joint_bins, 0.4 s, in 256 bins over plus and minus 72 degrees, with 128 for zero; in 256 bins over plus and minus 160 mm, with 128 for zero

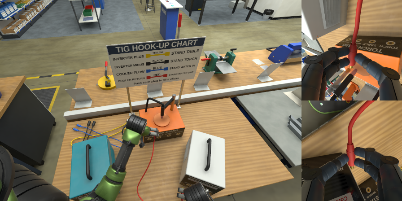R joints -31 -35 128 -21 -97 -54, 257 -129 138, 18 34 -92, 3 94 35, 8, tips 0 -14 144, 12 12 146, -12 11 146. L joints -15 -1 116 -9 -100 -69, 507 60 246, 34 -57 -75, 6 81 -59, 8, tips 0 14 145, 12 -12 145, -12 -10 146. Torso joints 834. Base. Camera 109 13 978, 66 11 -74, 17 -99 0

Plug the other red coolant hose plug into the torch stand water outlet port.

126 128 113 123 133 142 0 128 128 128 128 128 128 128 128 128 124 125 125 130 132 136 0 128 128 128 128 128 128 128 128 128 128 128 128 128
